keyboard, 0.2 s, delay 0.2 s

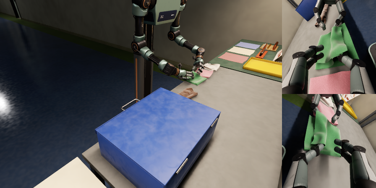R 393 597 1190, 81 47 35, 59 -60 -55, 26, tips 0 -22 146, 12 21 146, -12 21 147. L 471 596 1277, -30 47 -83, -58 60 55, 26, tips 0 22 146, 12 -21 147, -12 -21 147. Base. Camera 1458, 0 54 84, 100 0 0

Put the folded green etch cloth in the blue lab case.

R> x1 L> a1 w1
